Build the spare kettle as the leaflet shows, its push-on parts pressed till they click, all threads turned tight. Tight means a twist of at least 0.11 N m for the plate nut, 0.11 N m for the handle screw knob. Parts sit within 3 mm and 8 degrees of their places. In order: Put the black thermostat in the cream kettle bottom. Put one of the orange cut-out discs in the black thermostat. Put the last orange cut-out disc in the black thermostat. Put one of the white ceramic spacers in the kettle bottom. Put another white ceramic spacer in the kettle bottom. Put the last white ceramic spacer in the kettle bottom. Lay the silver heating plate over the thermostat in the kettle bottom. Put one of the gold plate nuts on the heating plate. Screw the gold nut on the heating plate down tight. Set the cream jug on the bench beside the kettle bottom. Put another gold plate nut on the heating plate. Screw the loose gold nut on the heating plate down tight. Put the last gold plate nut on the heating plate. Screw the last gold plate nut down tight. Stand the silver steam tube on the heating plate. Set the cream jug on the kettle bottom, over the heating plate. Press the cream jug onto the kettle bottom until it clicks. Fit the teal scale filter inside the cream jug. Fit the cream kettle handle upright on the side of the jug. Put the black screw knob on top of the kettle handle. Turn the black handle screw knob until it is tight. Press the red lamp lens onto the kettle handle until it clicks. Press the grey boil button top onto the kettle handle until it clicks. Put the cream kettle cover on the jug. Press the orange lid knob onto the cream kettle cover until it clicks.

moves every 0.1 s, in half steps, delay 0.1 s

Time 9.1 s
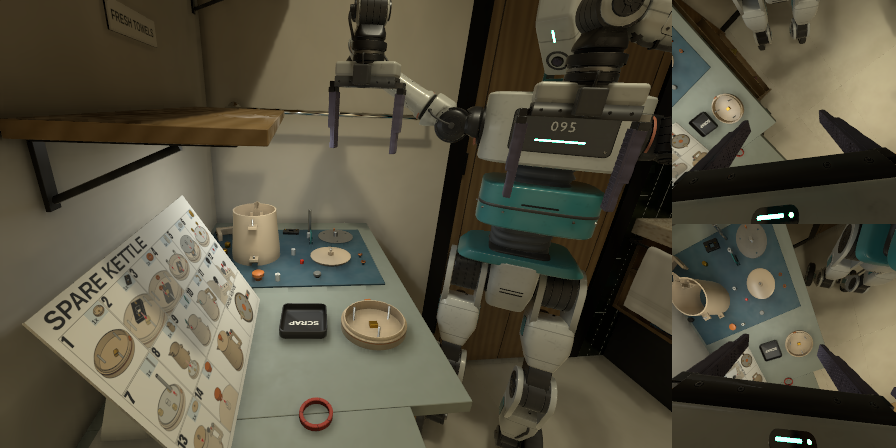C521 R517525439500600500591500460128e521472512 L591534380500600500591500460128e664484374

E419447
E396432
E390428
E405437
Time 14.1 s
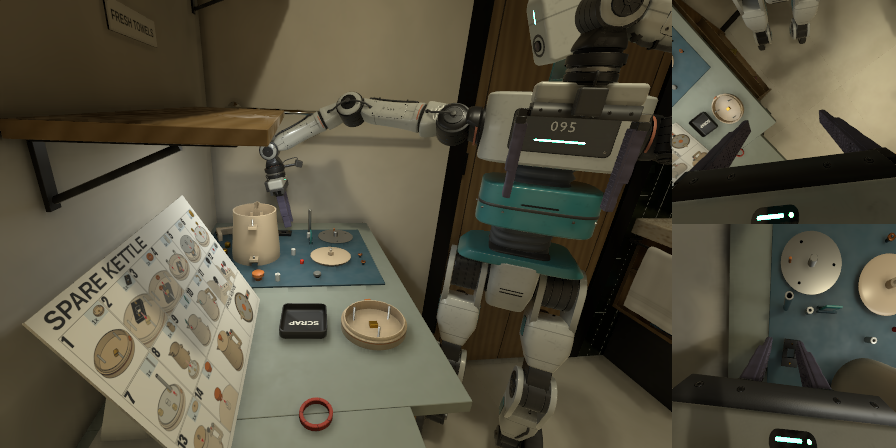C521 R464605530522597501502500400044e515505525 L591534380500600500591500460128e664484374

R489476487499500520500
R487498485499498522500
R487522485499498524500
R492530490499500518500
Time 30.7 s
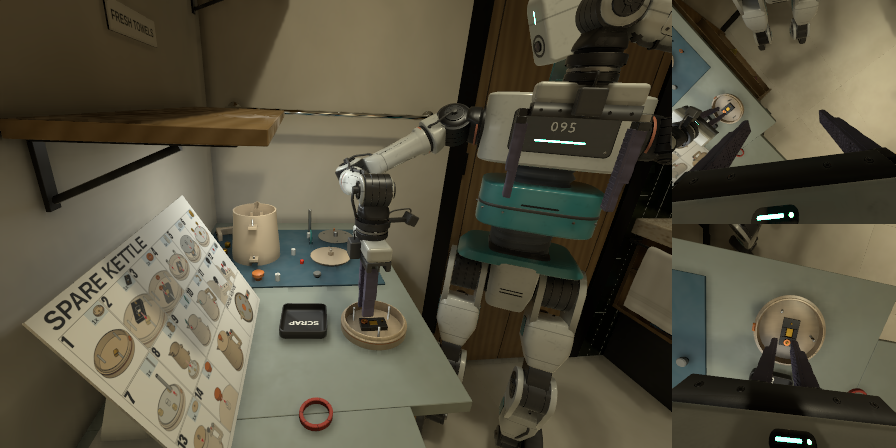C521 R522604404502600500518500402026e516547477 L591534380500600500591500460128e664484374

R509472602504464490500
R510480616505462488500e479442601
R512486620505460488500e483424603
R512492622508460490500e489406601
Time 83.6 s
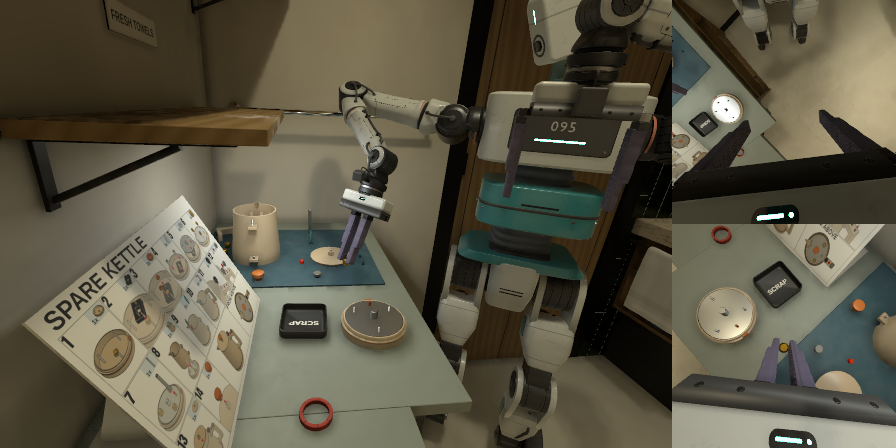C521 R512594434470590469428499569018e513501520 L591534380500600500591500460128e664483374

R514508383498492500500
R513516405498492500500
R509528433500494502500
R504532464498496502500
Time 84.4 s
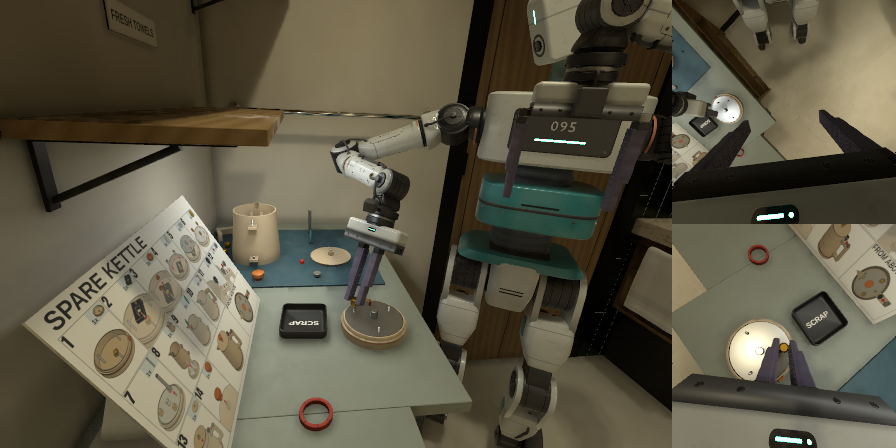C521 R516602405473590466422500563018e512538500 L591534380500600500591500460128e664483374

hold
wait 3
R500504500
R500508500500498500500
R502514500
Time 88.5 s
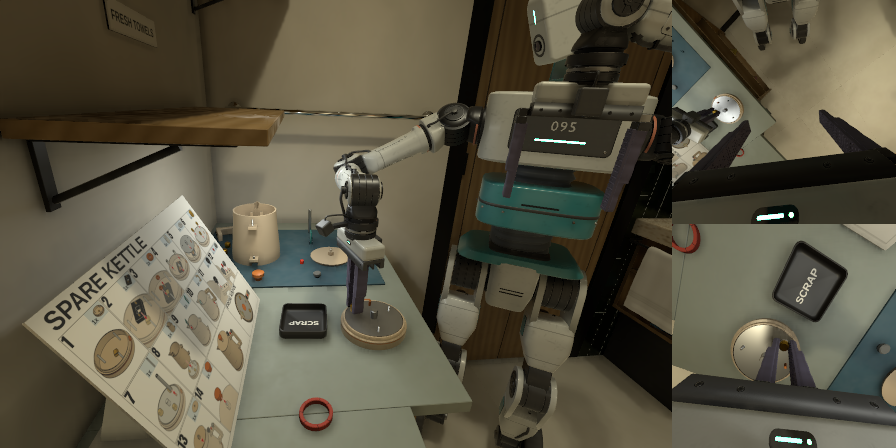C521 R517607406500600500472500596018e515546481 L591534380500600500591500460128e664483374

R500502500500612500500
R500502500500612500500
R500502500500612500500
R500502500500612500500
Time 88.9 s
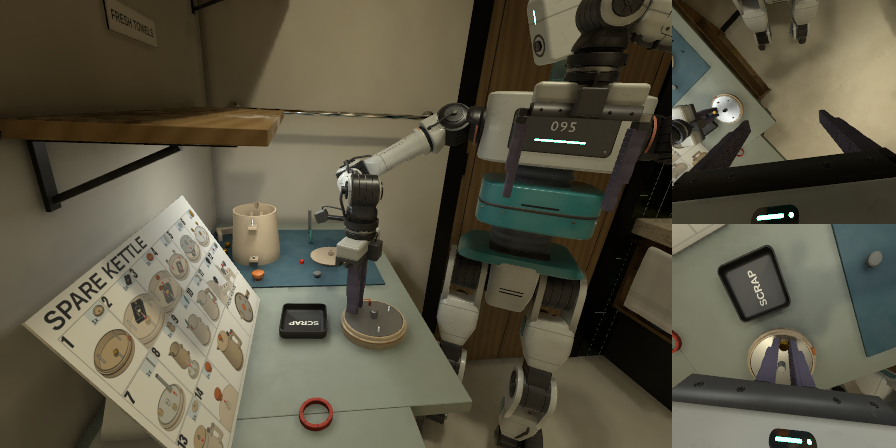C521 R517607406500600500553500585018e517550481 L591534380500600500591500460128e664483374

R500502500500612500500
R500502500500612500500
R500502502500612500500e508512498
R500502502500612500500
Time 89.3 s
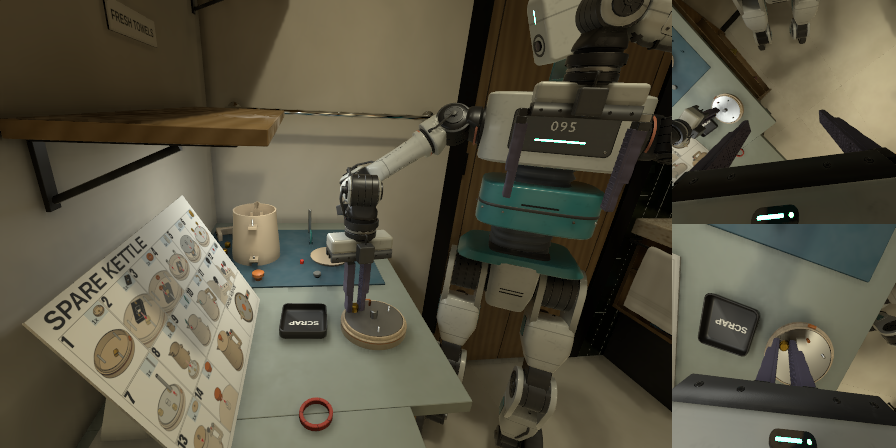C521 R516607406500600500599500517018e520554480 L591534380500600500591500460128e664483374

R500502502500612500500e500500500
R500502500500612500500e496494500
R500502500500612500500e498496500
R500502500500612500500e500500500
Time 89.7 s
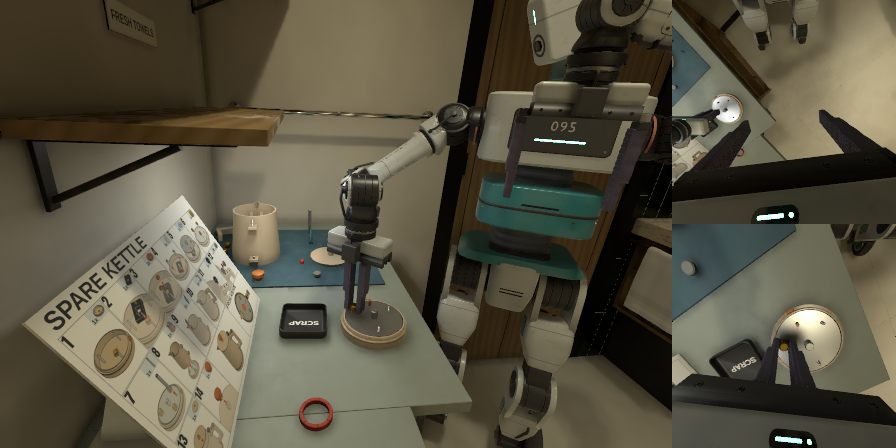C521 R516607406500600500578500437018e520555480 L591534380500600500591500460128e664483374

R500502500500612500500e502502500
R502502500500612500500e502502500
R502502500500612500500e502502500
R502502500500612500500e498498500
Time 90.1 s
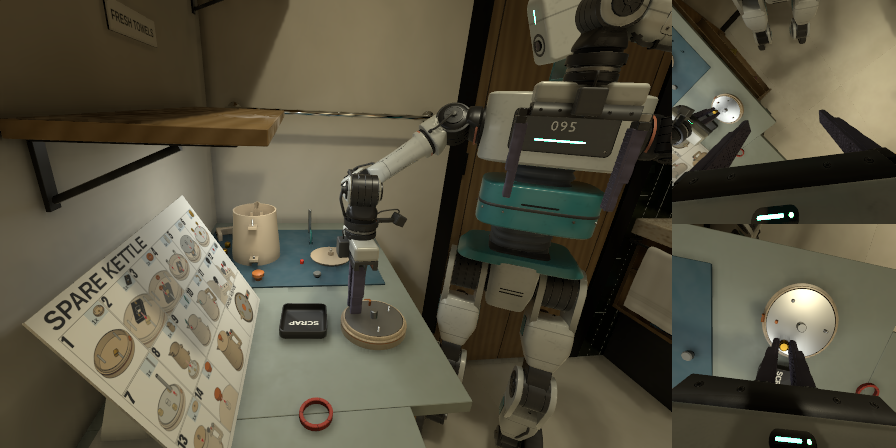C521 R516607406500600500505500400018e521555480 L591534380500600500591500460128e664483374

R502502500500612500500
R502502500500612500500e510514498
R502502500500594500510
R500502500500550500509
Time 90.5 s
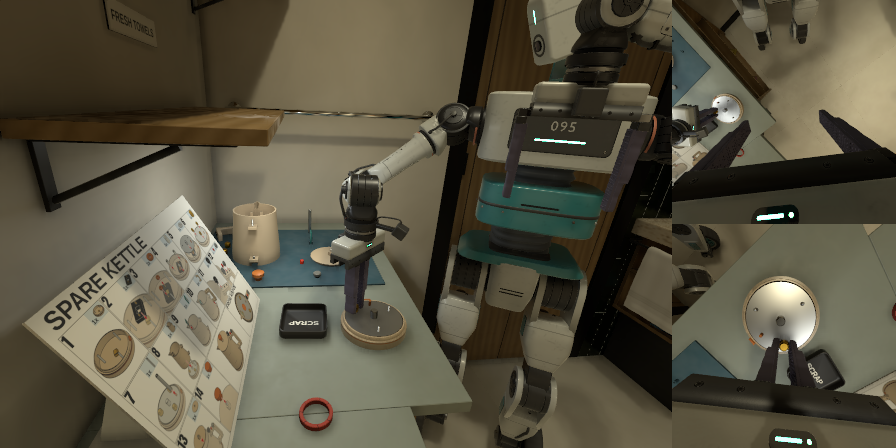C521 R516607406500600500429500430018e522556479 L591534380500600500591500460128e664484374

hold
R500502498500502500500
hold
hold
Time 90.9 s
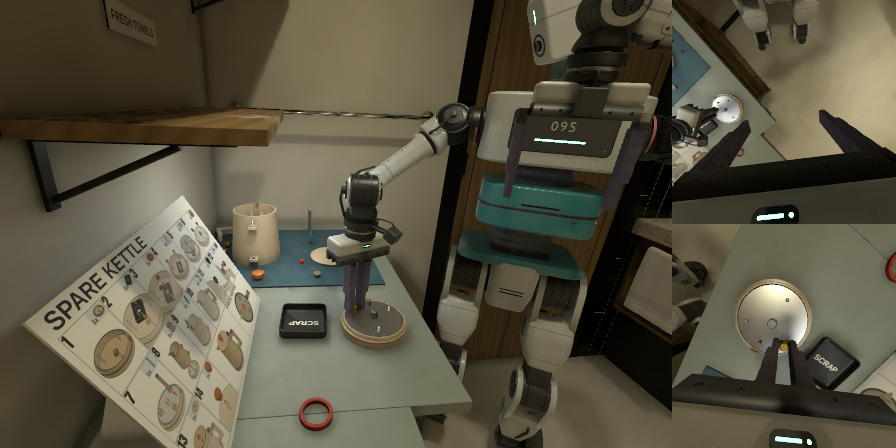C521 R516607406500600500414500448018e523558479 L591534380500600500591500460128e664483374

hold
R500500500
hold
hold
R500498500500452500500
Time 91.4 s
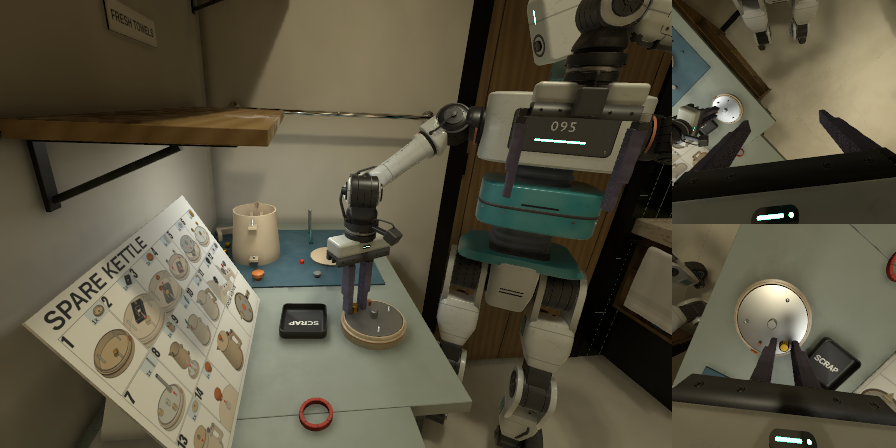C521 R516607406500600500415500448027e523558479 L591534380500600500591500460128e664483374

R500500500500402500500
R500500500500386500500
R500500500500386500500
R500498500500384500500
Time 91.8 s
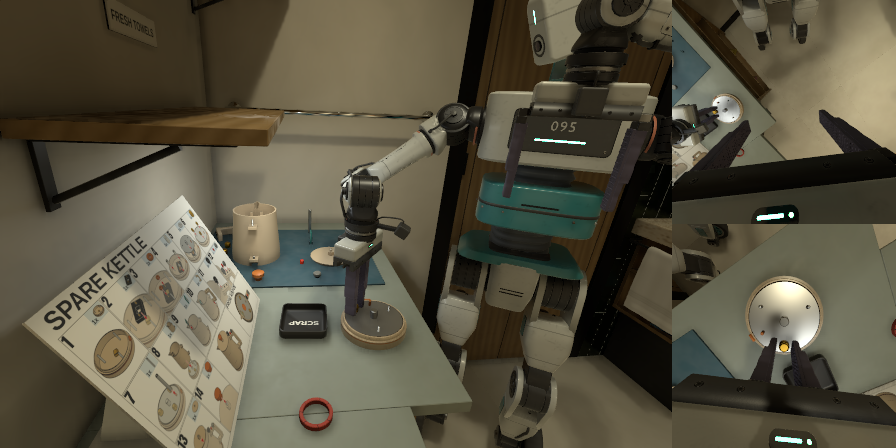C521 R517607406500600500456500410027e520554480 L591534380500600500591500460128e664483374

R500500500500384498500
R500500500500386498500
R500500500500386500500
R500500500500384500500
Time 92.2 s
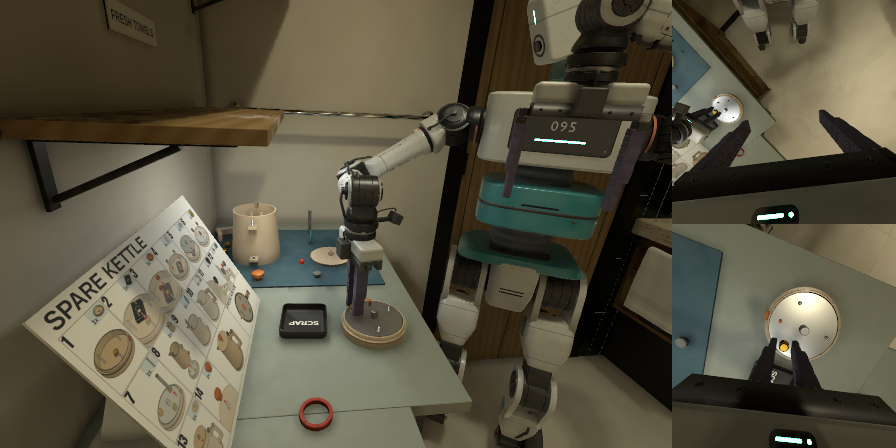C521 R516607406500600500540500408027e517550481 L591534380500600500591500460128e664483374

R500500500500384500500
R500500500500386500500
R500500500500386500500
R500500500500386500500
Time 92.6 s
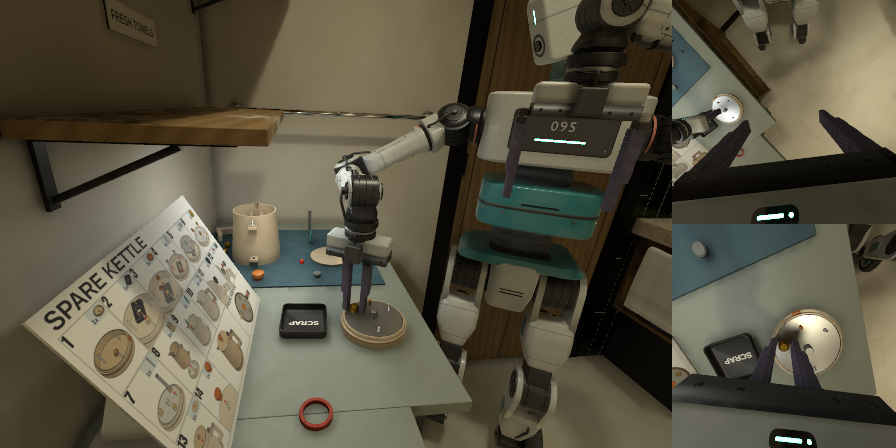C521 R517607406500600500596500471027e515546481 L591534380500600500591500460128e664483374

R500500500500386500500
R500500500500384500500
R500500500500384500500
R500500500500386500500
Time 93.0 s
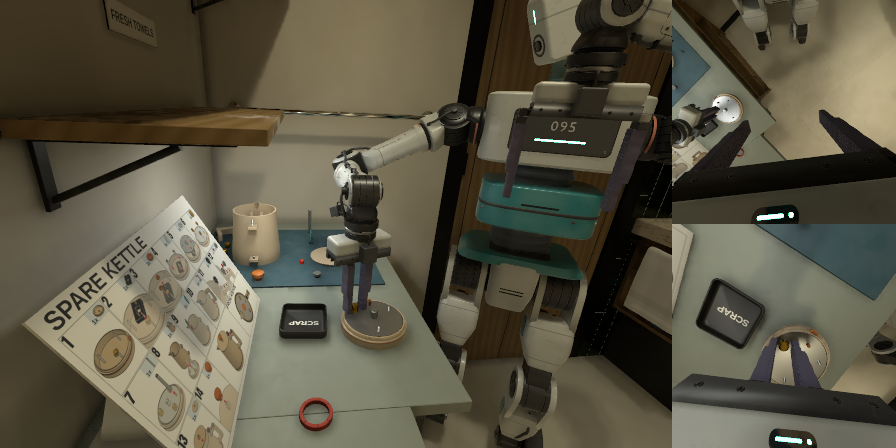C521 R517607406500600500584500554027e513543481 L591534380500600500591500460128e664483374

R500500500500386500500e492482500
R500500500500384500500
R500500500500384500500
R500500500500386500500
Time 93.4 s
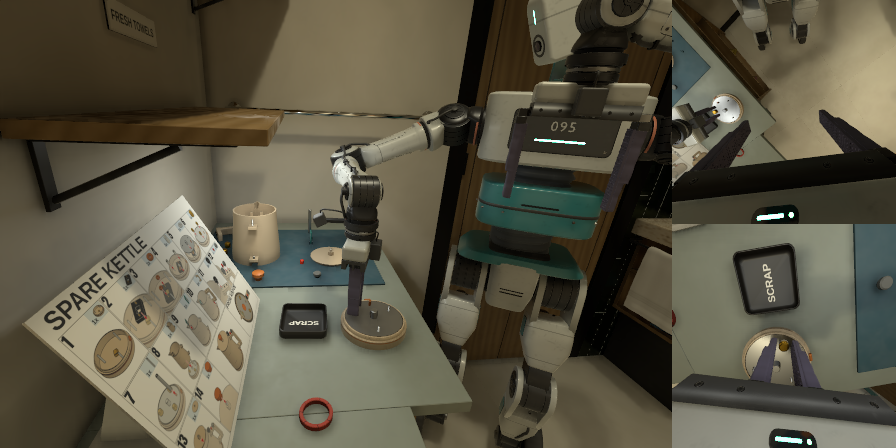C521 R517607406500600500513500599027e512540481 L591534380500600500591500460128e664484374

R500500500500394500473
R498500500500432500500
hold
R500500500
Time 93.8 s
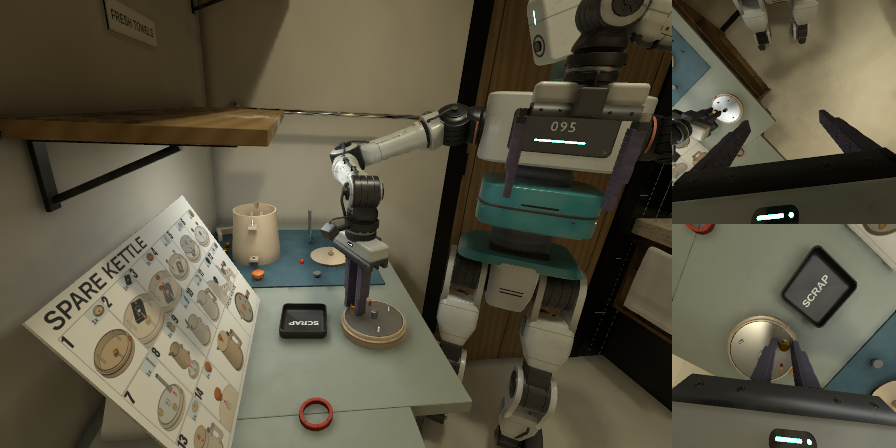C521 R516607406500600500444500583027e511538481 L591534380500600500591500460128e664484374

R500500500500500500500
hold
R500500500500508500500
R500500500500550500500
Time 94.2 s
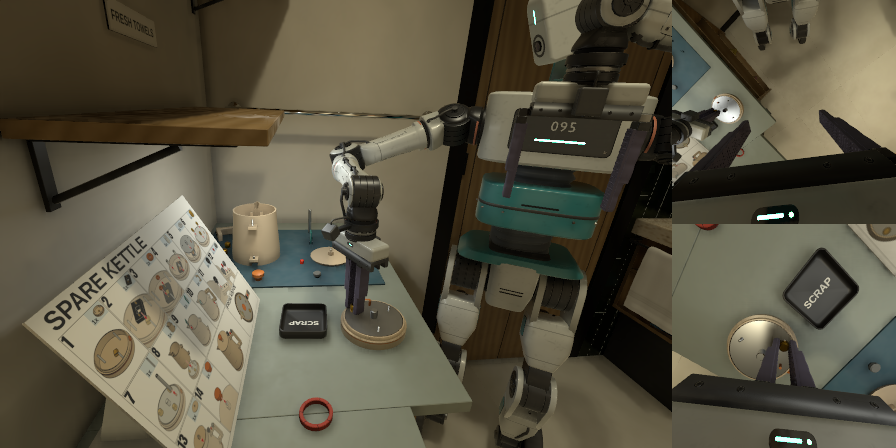C521 R516607406500600500444500583018e511538481 L591534380500600500591500460128e664484374

R500500500500594500500
R500500500500616500500
R500500500500620500500
R500500500500618500500
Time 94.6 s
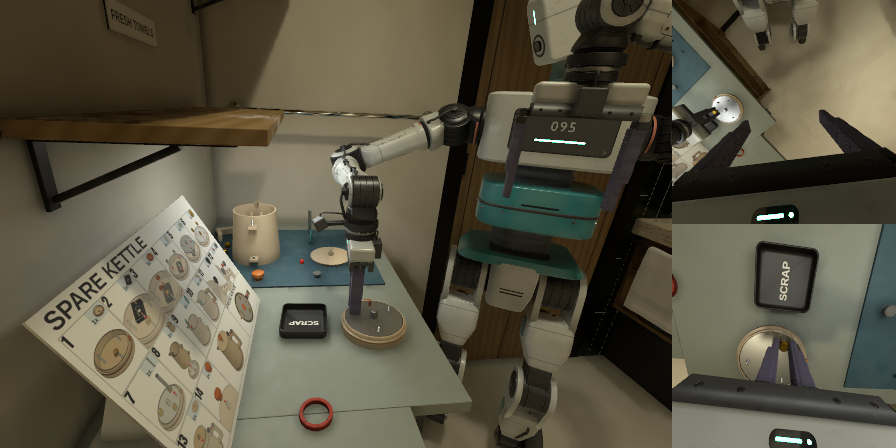C521 R516607406500600500510500600018e512540481 L591534380500600500591500460128e664484374

R500500500500618500500e502506502
R500500500500620500500
R500500500500620500500
R500500500500618502500
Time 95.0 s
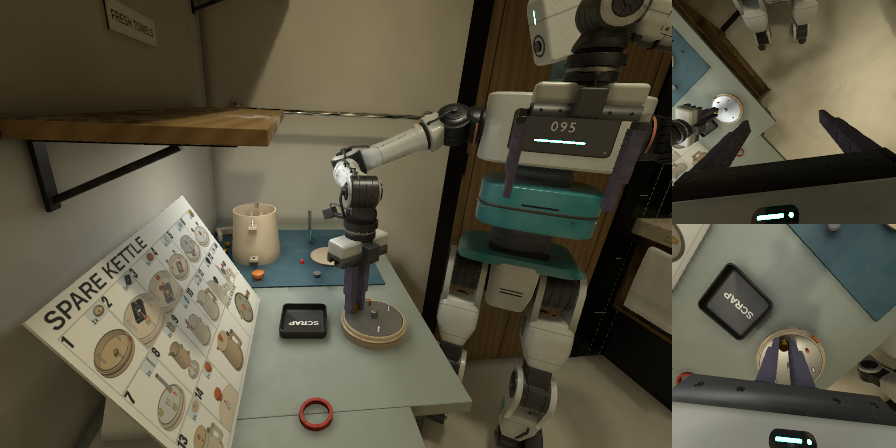C521 R516607406500600500584499555018e513542481 L591534380500600500591500460128e664484374

R500500500500618502500
R500500500500620500500
R500500500500620500500
R500500500500618500500
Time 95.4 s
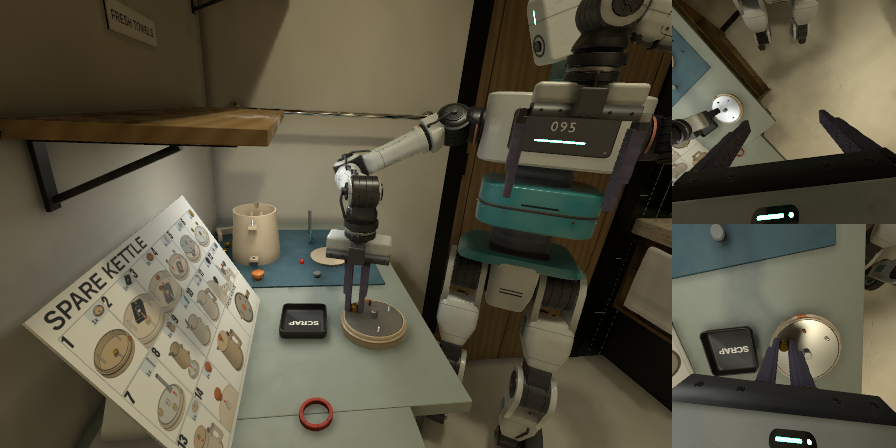C521 R516607406500600500595500469018e514545481 L591534380500600500591500460128e664484374

R500500500500618500500
R500500500500620500500
R500500500500620500500
R500500500500618500500e510516498
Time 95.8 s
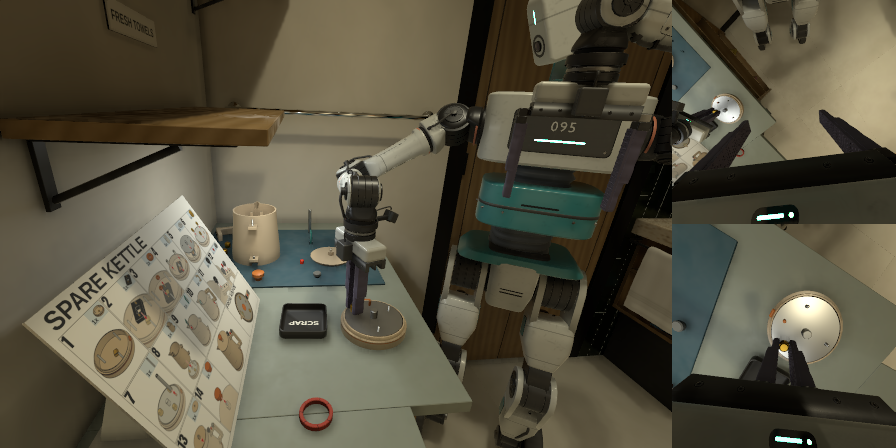C521 R516607406500600500535500406018e517550481 L591534380500600500591500460128e664484374

R500500500500618502500
R500500500500620502500
R500500500500620500500
R500500500500620500500
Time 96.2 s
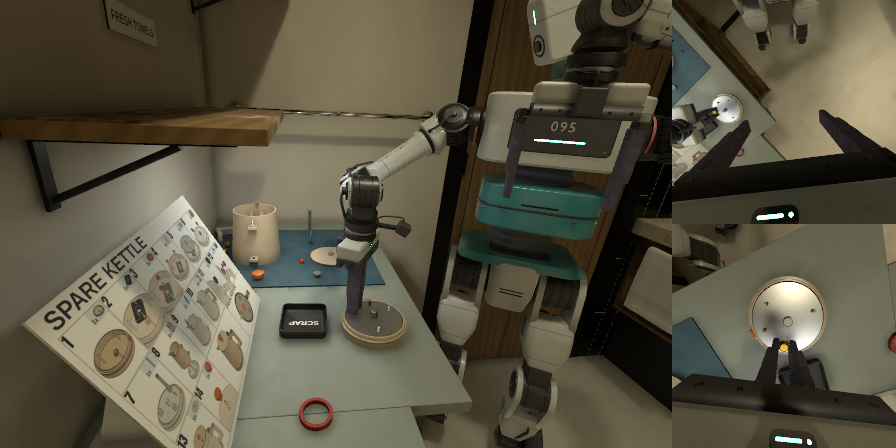C521 R516607406500600500449500414018e520554480 L591534380500600500591500460128e664484374

R500500500500610500510
R500500500500568500500e510512498
R500500500500524500500
R500500500500504500500
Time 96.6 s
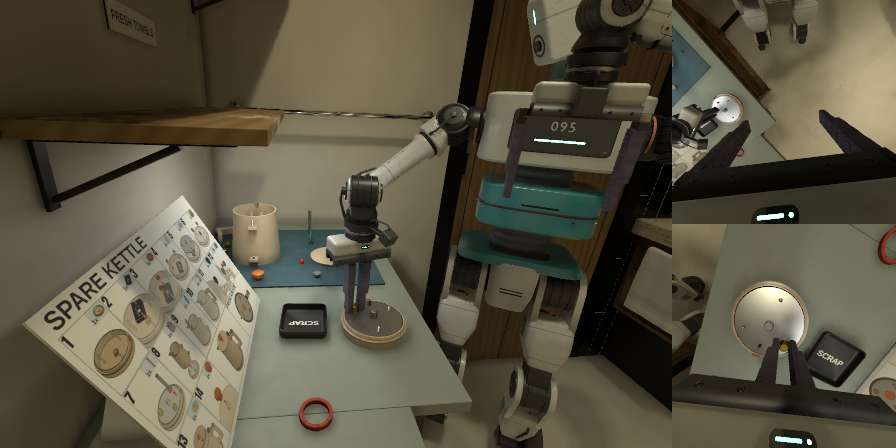C521 R516608406500600500408500462017e523559479 L591534380500600500591500460128e664484374

hold
hold
R500500500500492500500
R500500500500450500500
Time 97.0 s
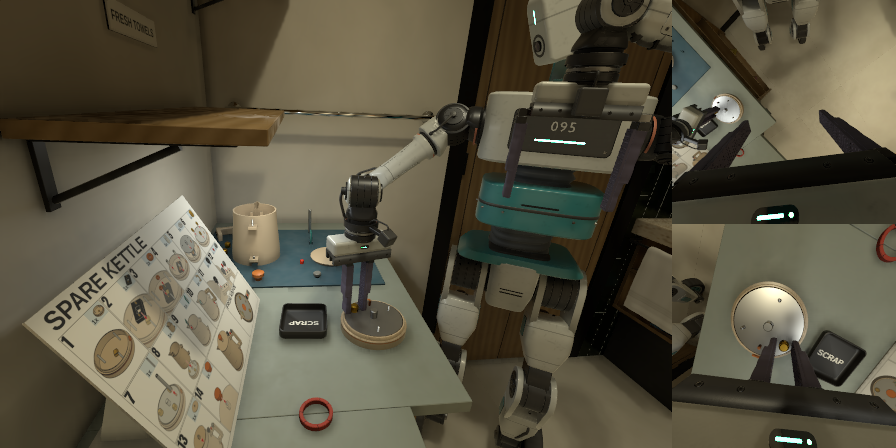C521 R516608406500600500408500462027e523559479 L591534380500600500591500460128e664484374

R500500498500404500500
R500500498500384500500
R500500500500382500500
R500500500500382498500
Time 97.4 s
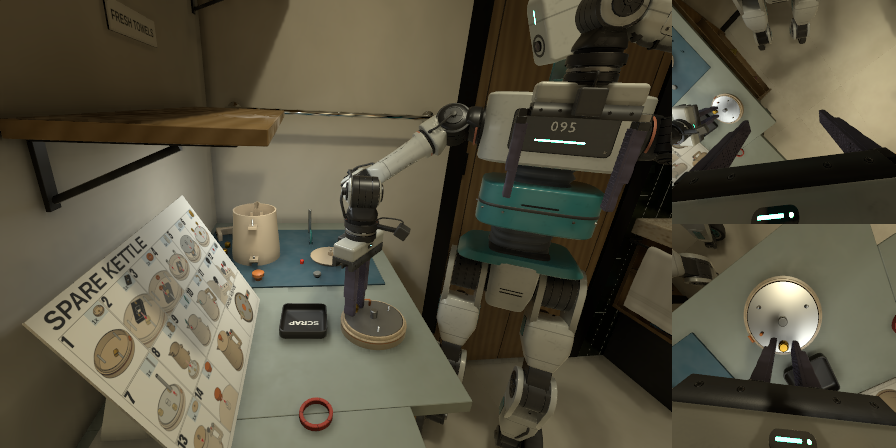C521 R516608406500600500454500411027e520555480 L591534380500600500591500460128e664484374

R500500500500382498500
R500500500500382500500
R502500500500380500500
R500498500500380500500
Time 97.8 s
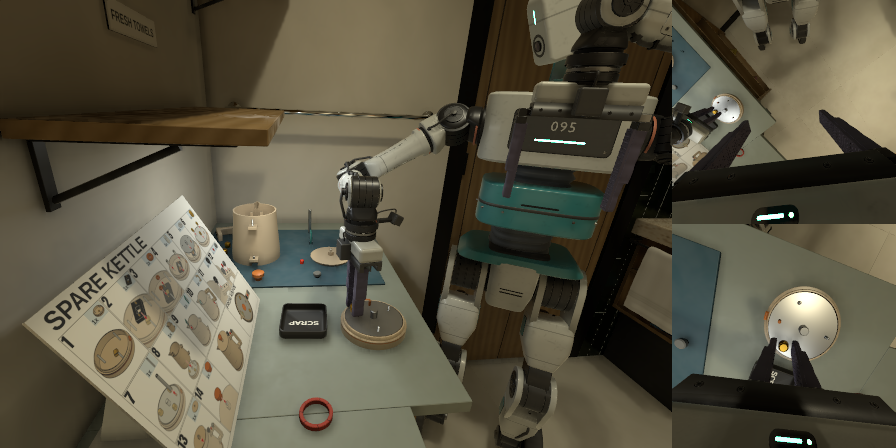C521 R516608406500600500540500408027e517550481 L591534380500600500591500460128e664484374

R500500500500382500500
R500500500500382500500
R500500500500380500500e488476501
R500500500500380500500
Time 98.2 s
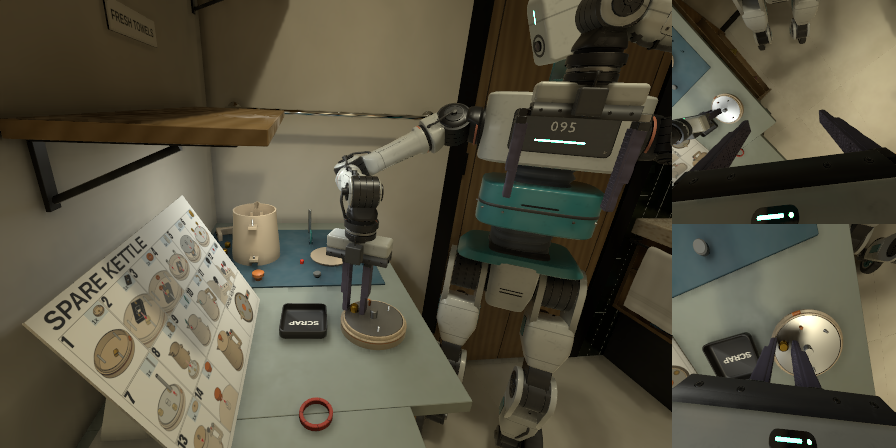C521 R517608406500600500597500474027e515546481 L591534380500600500591500460128e664484374

R498500500500382500500
R500500500500382500500
R500500500500382500500
R500500502500380500500
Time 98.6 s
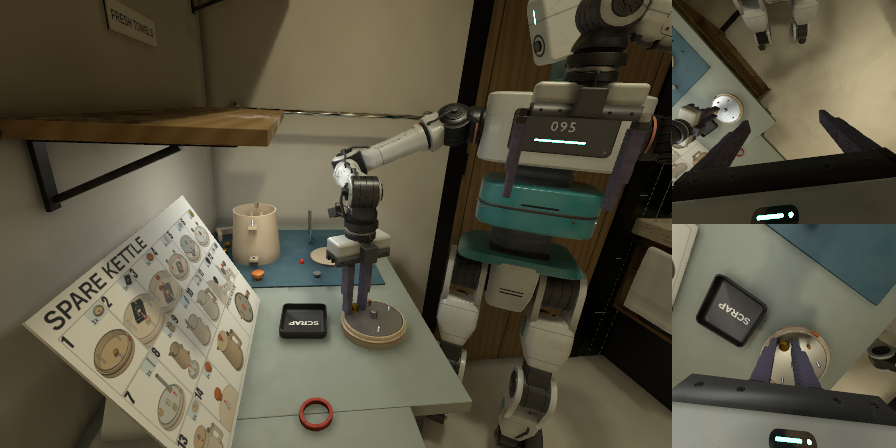C521 R516608406500600500581500559027e513542481 L591534380500600500591500460128e664484374

R500500500500380500500
R500500498500382500500
R500500500500382500500
R500498500500380500500
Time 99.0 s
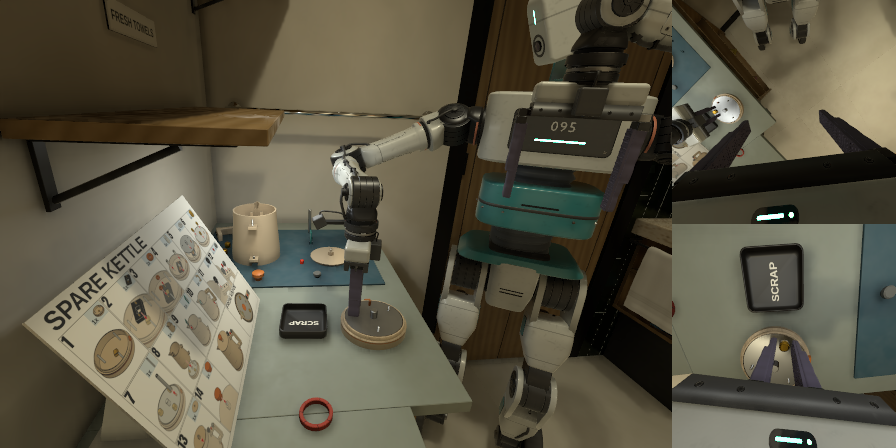C521 R516608406500600500504500600027e512540481 L591534380500600500591500460128e664484374

R500500500500388500473
R500500500500430500500
hold
hold
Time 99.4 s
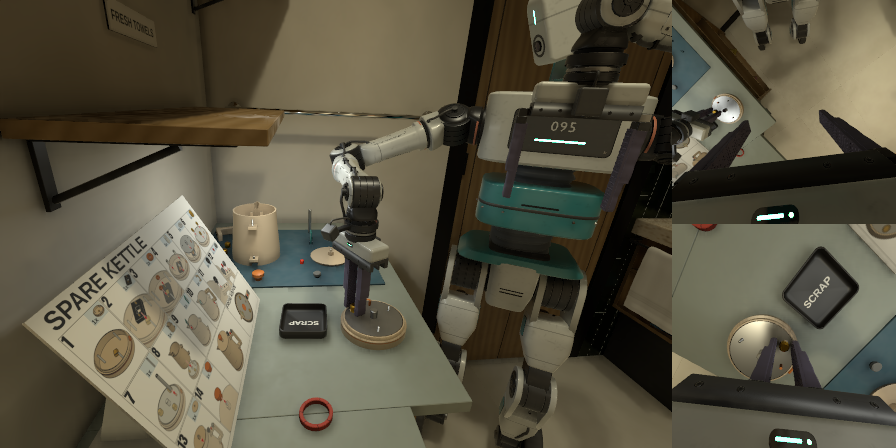C521 R517608406500600500443500582027e511538481 L591534380500600500591500460128e664484374

hold
hold
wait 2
R500500500500550500500
R500500500500598500500
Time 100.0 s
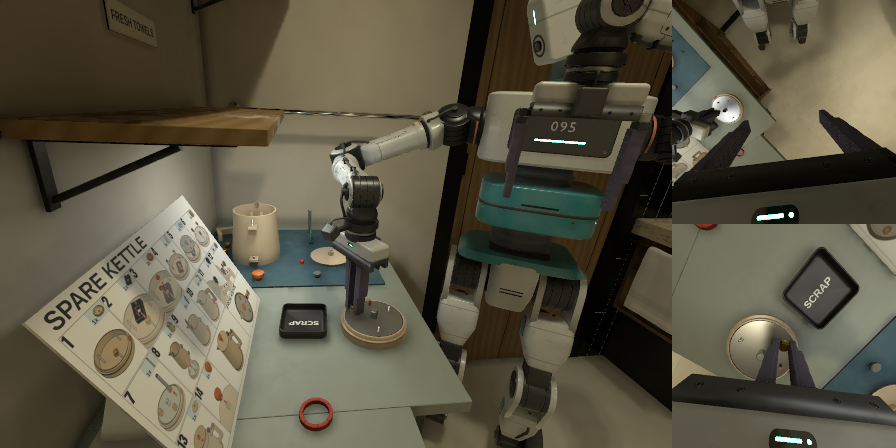C521 R516608406500600500443500582017e511538481 L591534380500600500591500460128e664484374

R500500500500616500500
R500500500500618500500e502504502
R500500500500620500500
R500500500500620500500
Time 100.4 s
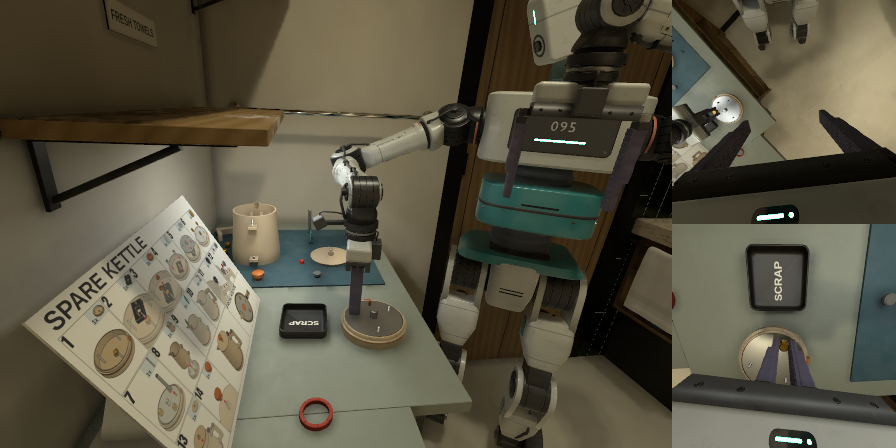C521 R516608406500600500520500598017e512540481 L591534380500600500591500460128e664483374

R500500500500620500500
R500500500500620500500
R500500500500618502500
R500500500500618502500
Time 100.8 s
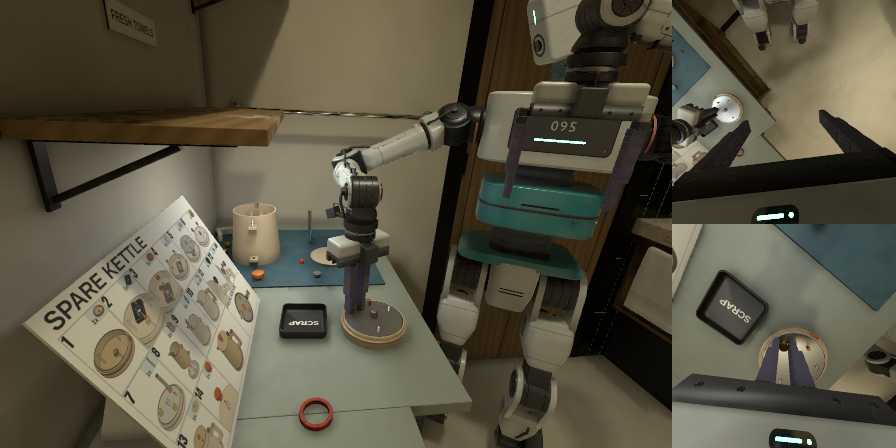C521 R516608406500600500589500545017e513543481 L591534380500600500591500460128e664483374

R500502500500620500500
R500502500500620500500
R500500500500618500500
R500500500500618500500e506512500
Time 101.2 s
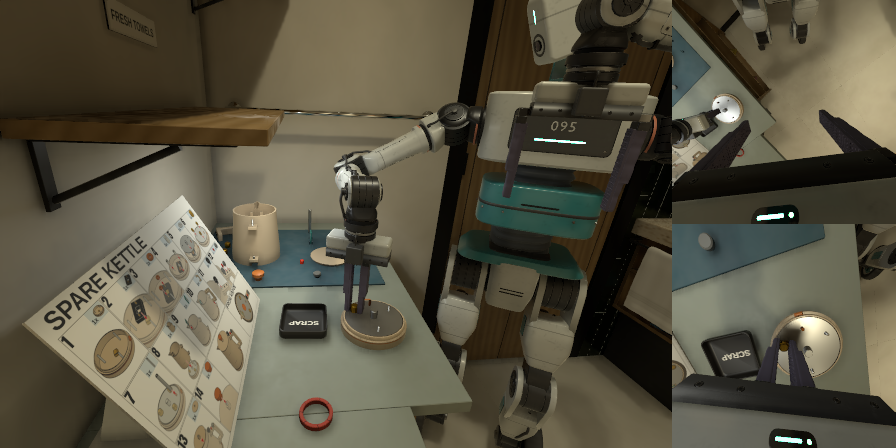C521 R516608406500600500591500458017e515546481 L591534380500600500591500460128e664483374

R500500500500620500500
R500500500500620500500
R500502500500618500500
R500502500500618500500
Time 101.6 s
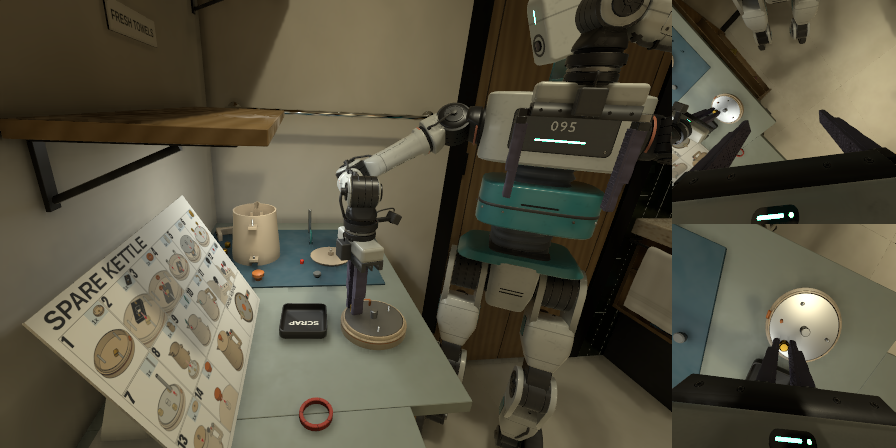C521 R516608406500600500524500403017e517550481 L591534380500600500591500460128e664483374

R500502500500620500500
R500502500500620500500
R500502500500618500500
R500502500500610500510e516520493
